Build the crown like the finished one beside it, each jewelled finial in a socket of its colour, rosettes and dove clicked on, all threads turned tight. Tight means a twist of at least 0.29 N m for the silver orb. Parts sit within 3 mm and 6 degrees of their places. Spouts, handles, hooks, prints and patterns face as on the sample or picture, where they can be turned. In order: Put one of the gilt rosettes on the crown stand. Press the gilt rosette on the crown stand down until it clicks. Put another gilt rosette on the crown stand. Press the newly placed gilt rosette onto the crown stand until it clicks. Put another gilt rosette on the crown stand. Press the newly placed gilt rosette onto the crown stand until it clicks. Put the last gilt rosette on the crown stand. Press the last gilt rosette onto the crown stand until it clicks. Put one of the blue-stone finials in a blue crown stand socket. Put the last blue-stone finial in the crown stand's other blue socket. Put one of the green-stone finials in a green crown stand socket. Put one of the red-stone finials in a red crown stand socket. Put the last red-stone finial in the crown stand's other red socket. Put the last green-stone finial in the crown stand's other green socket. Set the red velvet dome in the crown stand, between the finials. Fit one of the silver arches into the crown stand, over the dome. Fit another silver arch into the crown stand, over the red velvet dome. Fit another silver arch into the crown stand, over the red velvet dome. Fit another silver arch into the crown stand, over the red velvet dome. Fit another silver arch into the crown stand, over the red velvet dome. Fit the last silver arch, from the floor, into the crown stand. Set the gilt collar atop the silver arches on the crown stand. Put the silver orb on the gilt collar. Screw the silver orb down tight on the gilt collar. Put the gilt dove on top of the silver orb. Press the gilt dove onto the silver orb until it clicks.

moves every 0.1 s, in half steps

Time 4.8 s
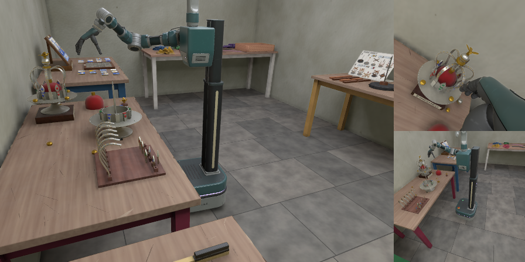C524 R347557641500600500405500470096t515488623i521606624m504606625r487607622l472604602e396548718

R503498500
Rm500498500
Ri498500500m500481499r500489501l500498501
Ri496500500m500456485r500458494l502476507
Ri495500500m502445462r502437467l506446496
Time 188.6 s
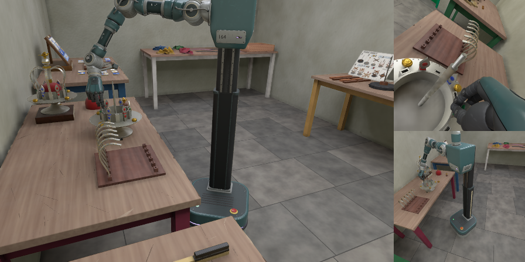C524 R385610561502600507523506403000t520553619i525557626m505540619r490543556l478542551e415494608

hold
hold
hold
hold
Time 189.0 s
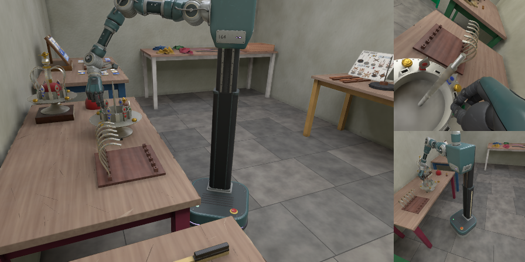C524 R385610561502600507523506403000t520553619i525557626m505540619r490543556l478542551e415494608

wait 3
R502496502500500498500
R502494500506502497500
R502496498515504496500
R502500498512502498500
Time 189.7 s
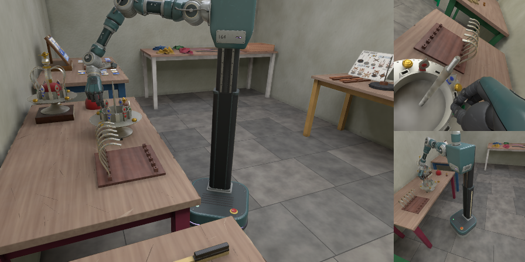C524 R385610561505599512521511403000t520553619i525557626m505540619r490543556l478542551e415494607

R502502500
R502502500
R502504500
R502506500
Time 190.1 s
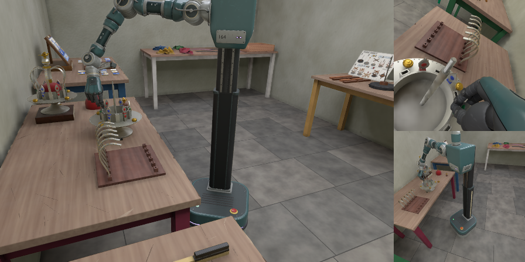C524 R384610561505599514521513403000t520553619i525557626m505540619r490543556l478542551e415495607

R502498500
hold
hold
hold
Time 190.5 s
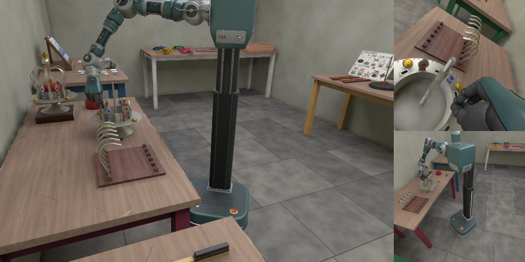C524 R384610561505599514521513403000t520553619i525557626m505540619r490543556l478542551e415495607

hold
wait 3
R502498500
R502498500496500501500
R502498500492500503500
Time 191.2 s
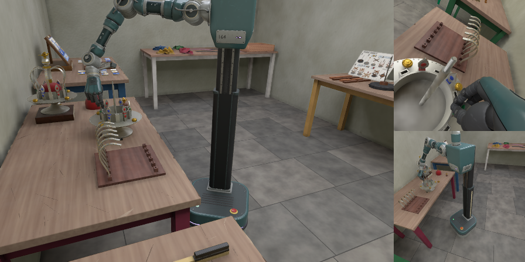C524 R384610561505599512521511403000t520553619i525557626m505540619r490543556l478542551e415495607

R502500500
R502502500
R504504501
R504506503
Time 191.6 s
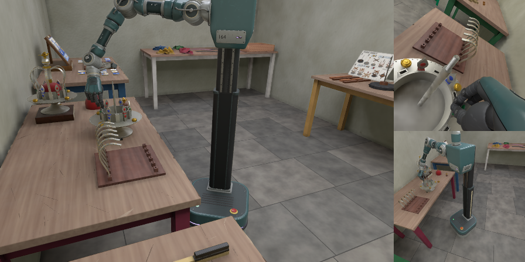C524 R384610561504599510521509403000t520553619i525557626m505540619r490543556l478542551e415495607

R502498500
hold
hold
hold
hold
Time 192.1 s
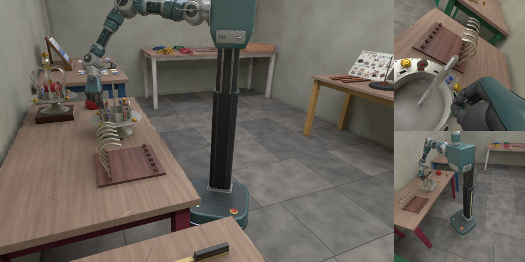C524 R384610561504599510521509403000t520553619i525557626m505540619r490543556l478542551e415495607

hold
R504500503
hold
R504502503
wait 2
R504504501
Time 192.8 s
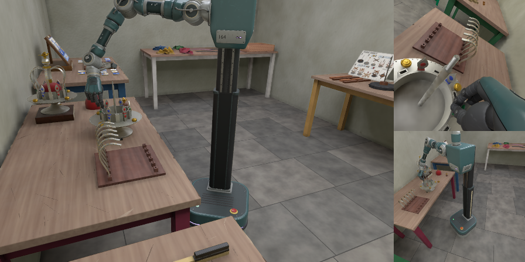C524 R384610561504599510521509403000t520553619i525557626m505540619r490543556l478542551e415495607

R504502501
R504500503
R502500500
R502498500
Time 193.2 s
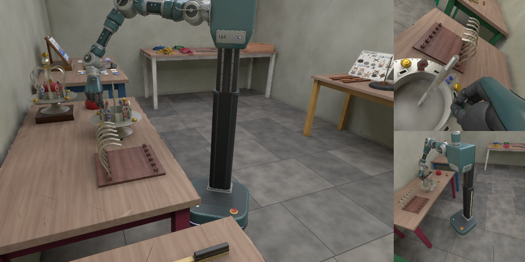C524 R384610561504599510521509403000t520553619i525557626m505540619r490543556l478542551e415495607

R503496504
R501498504
R502500500
R502502498
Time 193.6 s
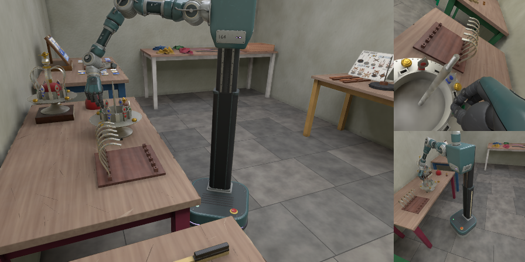C524 R384610561504599510521509403000t520553619i525557626m505540619r490543556l478542551e415494607

R502504500
hold
R504502499
R506500499
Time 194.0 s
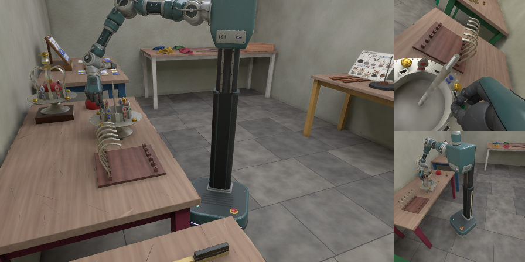C524 R384610561504599510521509403000t520553619i525557626m505540619r490543556l478542551e415495607

R506498501
hold
R506496497
hold
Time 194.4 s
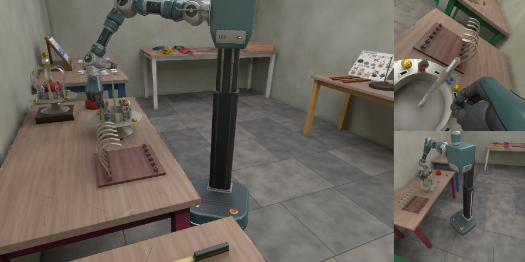C524 R385610560504599510521509403000t520553619i525557626m505540619r490543556l478542551e415494607

R502500498
R502502500
R502504500
hold
